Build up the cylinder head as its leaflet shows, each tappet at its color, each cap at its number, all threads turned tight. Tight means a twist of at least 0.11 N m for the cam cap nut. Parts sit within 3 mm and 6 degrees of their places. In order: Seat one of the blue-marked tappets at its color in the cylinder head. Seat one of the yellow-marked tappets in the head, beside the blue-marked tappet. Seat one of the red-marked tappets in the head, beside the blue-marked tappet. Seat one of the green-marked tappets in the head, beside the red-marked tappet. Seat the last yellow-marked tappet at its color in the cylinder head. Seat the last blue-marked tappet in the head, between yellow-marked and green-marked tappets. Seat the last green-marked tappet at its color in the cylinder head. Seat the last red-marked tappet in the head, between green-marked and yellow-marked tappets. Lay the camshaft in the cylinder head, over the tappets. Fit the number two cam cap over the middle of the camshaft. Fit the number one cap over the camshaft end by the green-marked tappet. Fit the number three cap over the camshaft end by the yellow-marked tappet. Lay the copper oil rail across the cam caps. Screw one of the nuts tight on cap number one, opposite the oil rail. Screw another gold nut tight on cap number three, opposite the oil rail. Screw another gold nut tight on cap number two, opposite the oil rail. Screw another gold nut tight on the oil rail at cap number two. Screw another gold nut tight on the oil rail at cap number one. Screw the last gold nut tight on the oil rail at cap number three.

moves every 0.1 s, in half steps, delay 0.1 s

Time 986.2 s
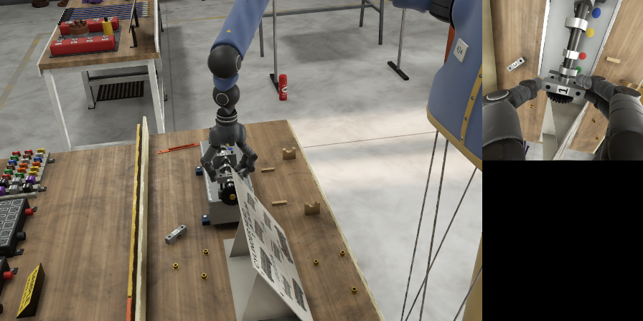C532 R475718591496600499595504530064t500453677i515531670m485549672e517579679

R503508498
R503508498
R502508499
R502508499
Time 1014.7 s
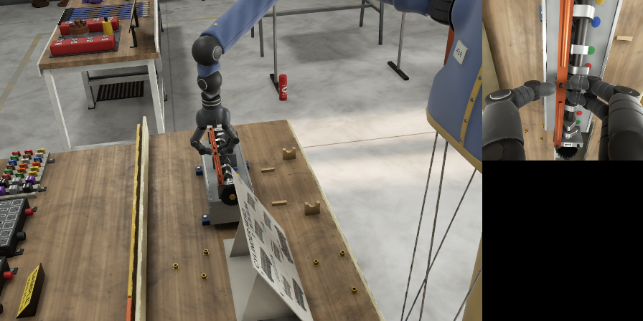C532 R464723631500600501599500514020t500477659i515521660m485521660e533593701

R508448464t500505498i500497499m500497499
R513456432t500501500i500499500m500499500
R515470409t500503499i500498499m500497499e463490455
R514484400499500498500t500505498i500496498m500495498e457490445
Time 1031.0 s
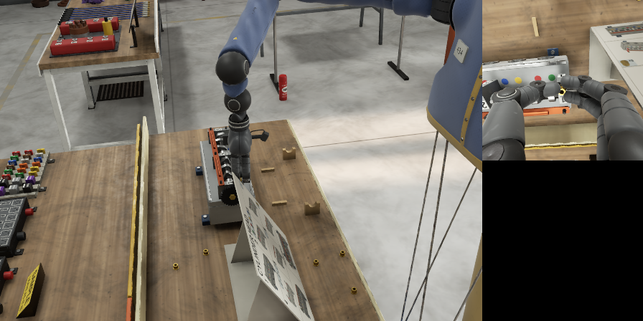C532 R485722590500600500489500401001t500485660i515506658m485512661e519598684

R499498491500594500500e499518498
R497498492500592500500e503518501
R498498494498594501500e502518503
R497500495498598501500
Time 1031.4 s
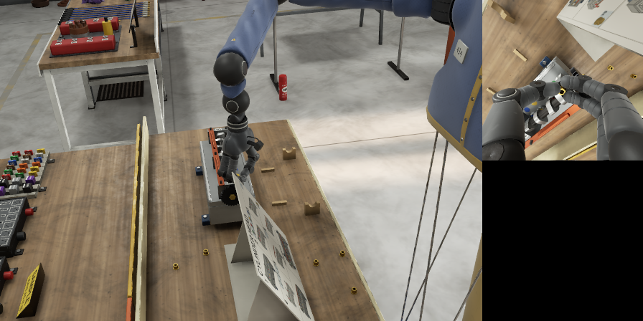C532 R484722588500600500428500431001t500485660i515506658m485512661e519601683

R497500495500598500500t500507496i500499500m500490495
R495498496500598500500e502516499
R498498497501576502500
R502498499501538502500
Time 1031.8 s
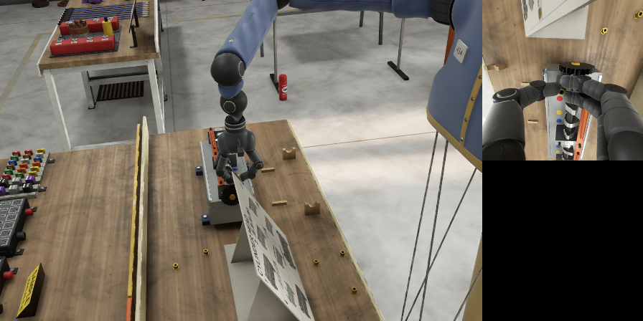C532 R482722588500600500400500496001t500485660i515505658m485512661e519605683

hold
hold
hold
R506498498500476500500t500503498m500495498e498474501
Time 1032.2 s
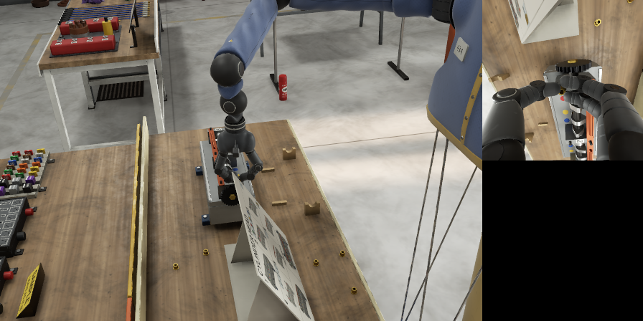C532 R482722588500600500400500506001t500485660i515505658m485513661e519606683

R508498497500452500500t500501500m500499500e496460498
R509498499500430500500t500498500i500502500m500501500
R509498499500412500500t500497500i500503500m500503500e501484502
R510498501500402500500t500495500i500505500m500504500e501486502
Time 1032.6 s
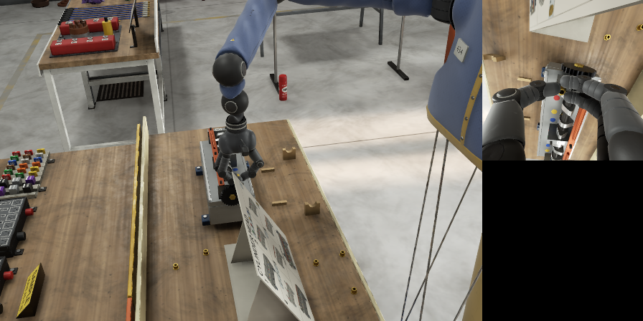C532 R483722588500600500406500467003t500484660i515506658m485513661e518600682

R509496503500402500500m500504500e499482503
R509498503502404499500t500499499i500507501m500502499
R508496505502404499500t500501499i500506502m500500499
R505494504500404500500i500505502
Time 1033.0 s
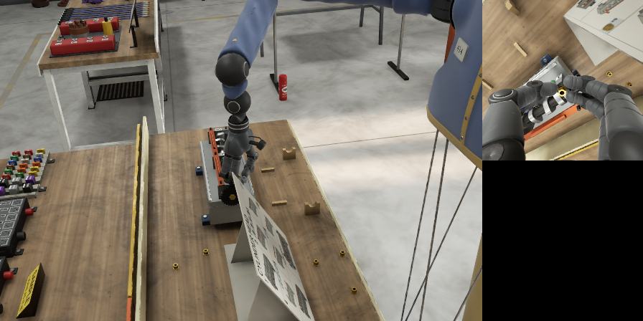C532 R485722589500600500452500412011t500481659i515512658m485517661e518596682

R503498505500404500500e502482503
R503498505502404499500i500502501
R501496504502406499500
R501498504502410499500e500488500
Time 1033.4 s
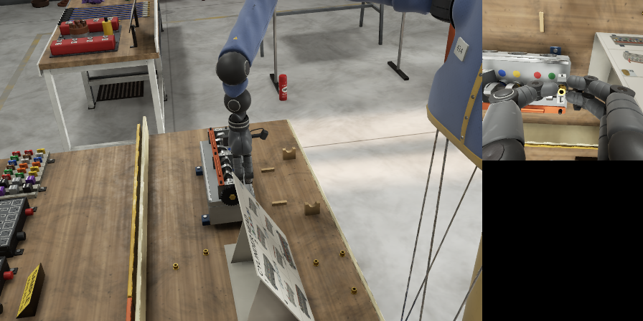C532 R485722590500600500522500403012t500482659i515516660m485517660e518592683

R498496504500410500500e502494503
R499496503500406500500
R499498503500404500500
R497498502500404500500
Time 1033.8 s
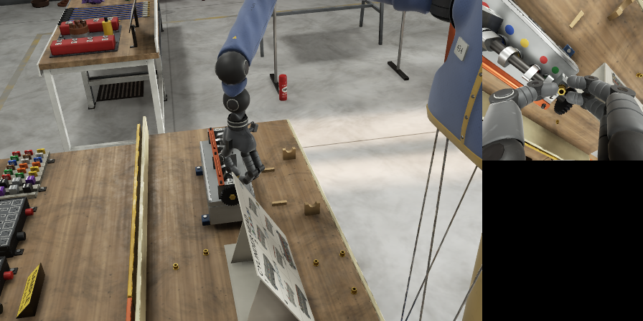C532 R484723591500600500579500439012t500482659i515516660m485517660e519590683

R497496502500404500500e497482492
R496496501500404500500
R494496499501404502500
R496498498501404502500e495484489
